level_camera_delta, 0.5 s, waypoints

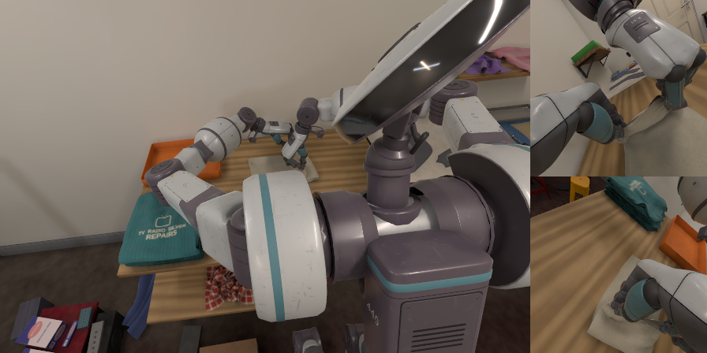R 101 799 854, 35 94 8, -91 35 -19, 0, tips 17 51 153, 30 56 153, 4 64 154. L 59 795 987, 35 93 8, -91 36 -19, 0, tips 20 -52 153, 31 -63 155, 5 -61 153. Base. Camera 1660, -5 71 71, 100 6 0

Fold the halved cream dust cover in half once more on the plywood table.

R452504494501500495500t510538482i499480489m503487493 L451504494501500496500t506462481i496528486m502510494 B500500500
